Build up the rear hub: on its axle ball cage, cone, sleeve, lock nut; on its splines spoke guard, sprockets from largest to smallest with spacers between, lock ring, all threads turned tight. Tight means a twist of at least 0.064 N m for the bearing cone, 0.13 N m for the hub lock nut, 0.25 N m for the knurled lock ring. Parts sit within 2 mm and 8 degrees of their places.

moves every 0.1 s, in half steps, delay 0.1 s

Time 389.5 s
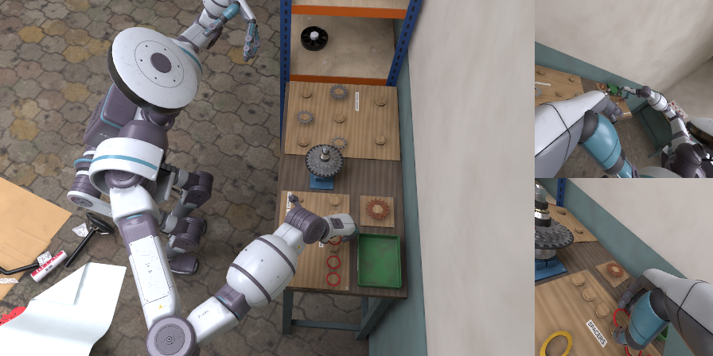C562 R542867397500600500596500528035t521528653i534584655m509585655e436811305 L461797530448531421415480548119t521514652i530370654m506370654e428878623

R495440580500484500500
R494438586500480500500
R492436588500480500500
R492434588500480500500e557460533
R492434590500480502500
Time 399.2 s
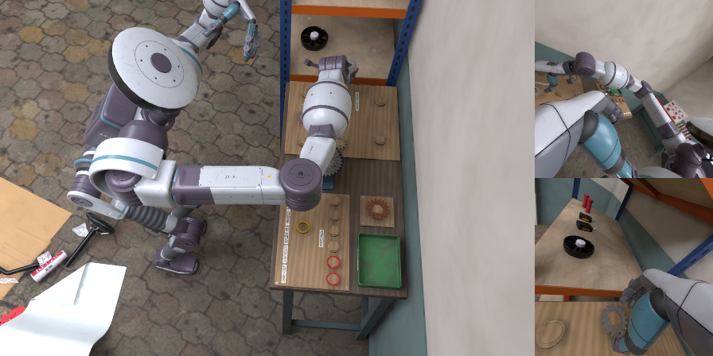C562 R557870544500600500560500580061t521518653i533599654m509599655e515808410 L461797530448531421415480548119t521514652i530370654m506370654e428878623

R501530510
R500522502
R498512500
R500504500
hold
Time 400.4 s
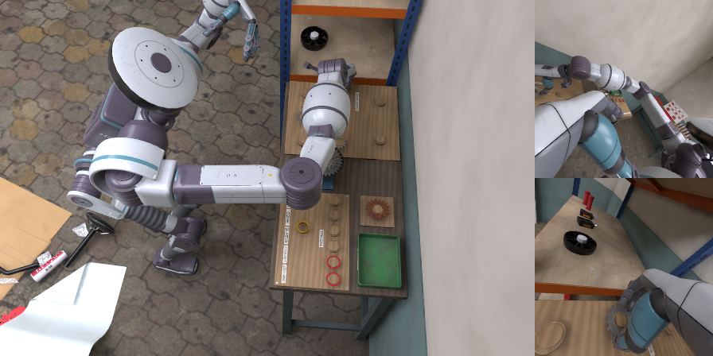C562 R557875546500600500560500580048t521523653i533591654m509592655e515811412 L461797530448531421415480548119t521514652i530370654m506370654e428878623

Rt500509500i500496500
Rt500501499i500499499m500497500
Rt501508498i499496499m500492500
Rt502514497i499493499m500490499
Rt502516497i499492499m500491498
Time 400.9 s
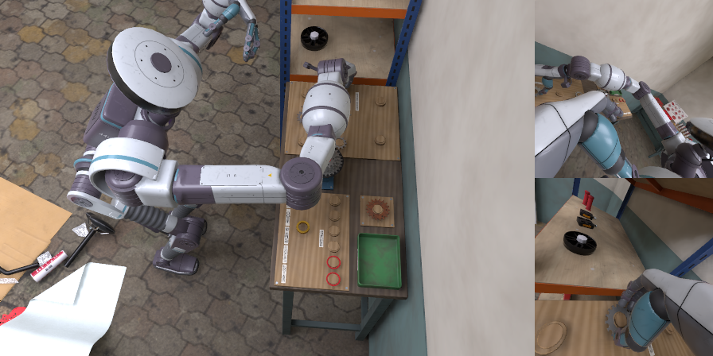C562 R557875545500600500560500580044t521526653i534588654m509593655e515811412 L461797530448531421415480548119t521514652i530370654m506370654e428878623

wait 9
R500502500
R500500500
R500498500
R500496500
R500494500
R500492500
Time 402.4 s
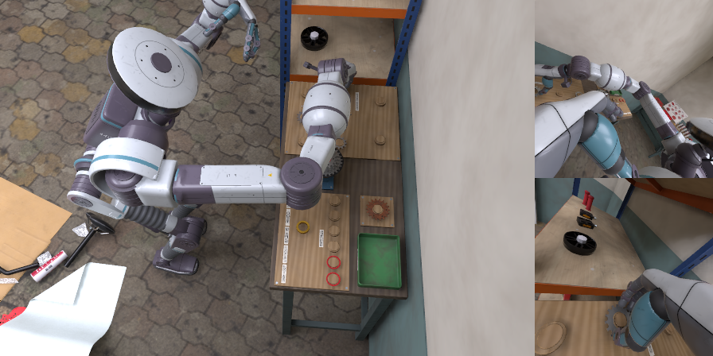C562 R557875545500600500560500580044t521526653i534588655m509592655e515810412 L461797530448531421415480548119t521514652i530370654m506370654e428878623

R500488500
R500474498
R498460496
R496454483e498468486
R492458469500502500500
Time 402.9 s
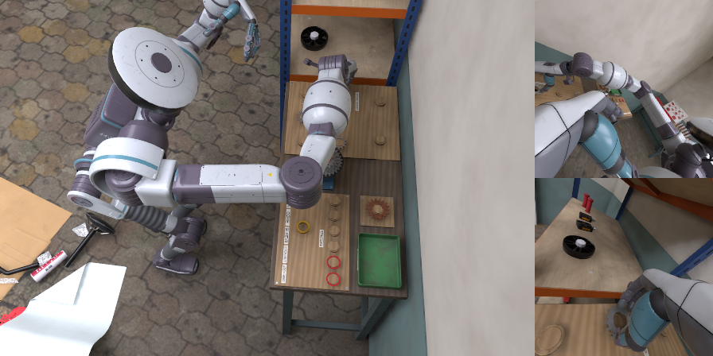C562 R557869545500600500560500580044t521526653i534588655m509592655e515808411 L461797530448531421415480548119t521514652i530370654m506370654e428878623

R490458448500506500500
R484460430500510500500
R482458415500514500500e485468422
R480454409500516502500e480462417
R479452405498518502500e476462417
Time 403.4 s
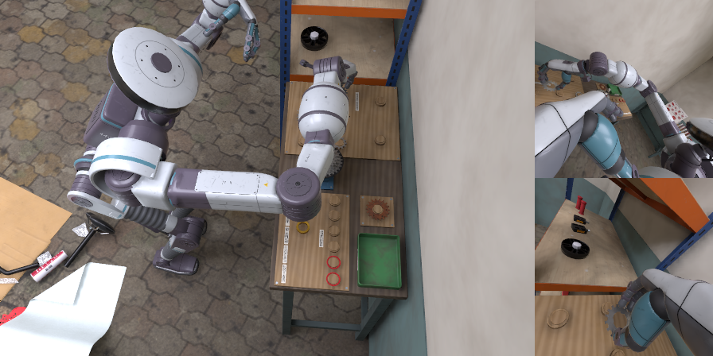C562 R553858530501600501565499576044t521526653i534588655m509592655e513800396 L461797530448531421415480548119t521514652i530370654m506370654e428878623

R479452405498518502500e472464416
R479456405498516502500e468466416
R479454405500516502500e465468419
R479452405500518502500e461468423
R479452405498518502500e457466422
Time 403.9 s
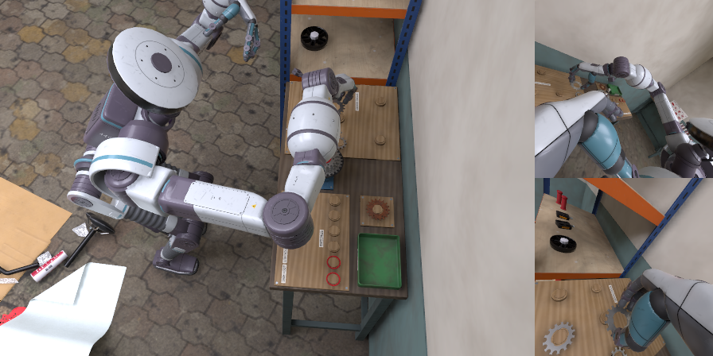C562 R548846505500600501576499565043t521526653i534588655m509592655e505791374 L461797530448531421415480548119t521514652i530370654m506370654e428878623

R479454407498516502500e455472424
R481452407498516502500e450470426
R479458403498518502500e448478427
R481460403498518502500e446484427
R480472409500514502500e447490435
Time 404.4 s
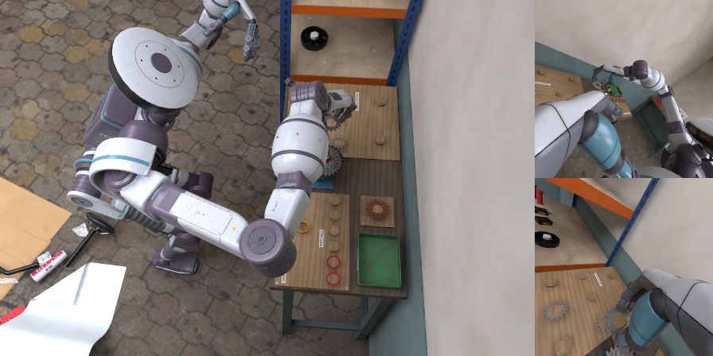C562 R542834480501600500586499552043t521526653i534588655m509592655e492784353 L461797530448531421415480548119t521514652i530370654m506370654e428878623

R483482421500512502500e450492442
R487494438498508502500
R493508457
R495528475
R497542488
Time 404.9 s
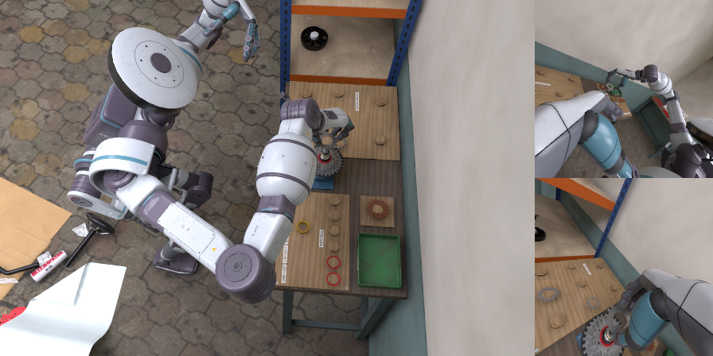C562 R538831461500600500590500544043t521526653i534588655m509592655e480785337 L461797530448531421415480548119t521514652i530370654m506370654e428878623

R501542494
R500532498
R500518500e498502496
hold
hold
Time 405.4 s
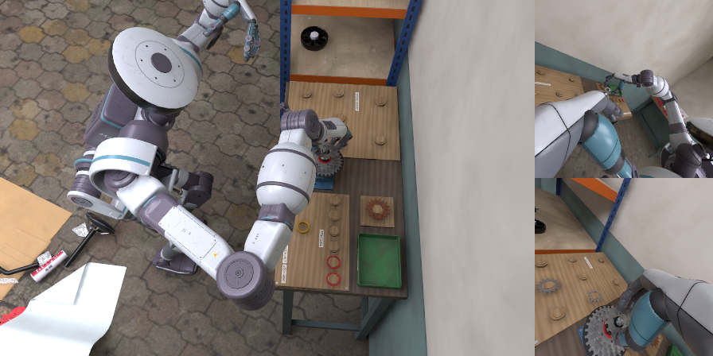C562 R538839459499600500590501544043t521526653i534588655m509592655e480788337 L461797530448531421415480548119t521514652i530370654m506370654e428878623

hold
hold
R500512498500502500500
R500522498
R500526498
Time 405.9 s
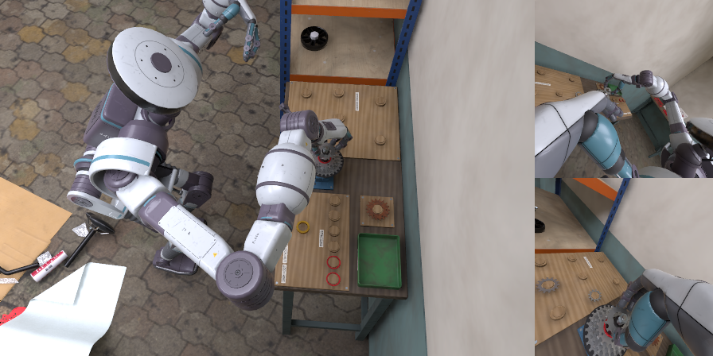C562 R538840459500600500590500543043t521526653i534588655m509592655e480788336 L461797530448531421415480548119t521514652i530370654m506370654e428878623

R502522498
R500518500
R500512500
hold
hold
